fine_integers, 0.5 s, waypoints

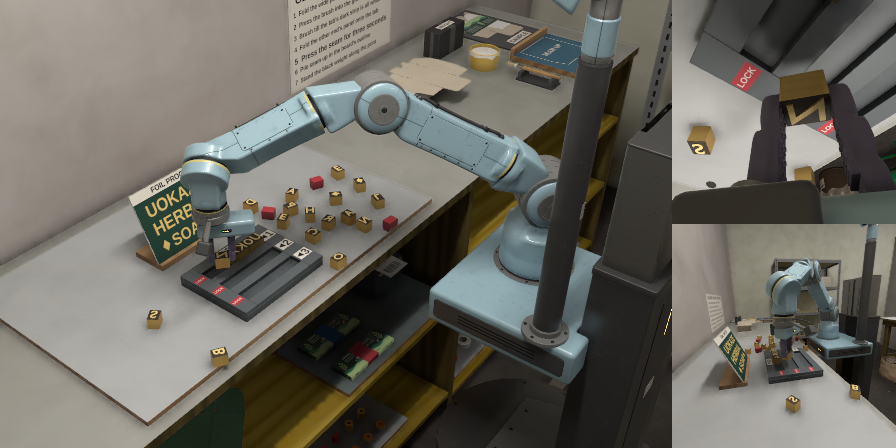R 485 504 90, 1 0 -100, -65 -76 -1, 26. Camera -496 1366 1064, 51 -64 -57, -78 -62 0
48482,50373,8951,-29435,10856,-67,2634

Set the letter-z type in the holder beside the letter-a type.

51140,46830,8530,-23714,20562,-66,0
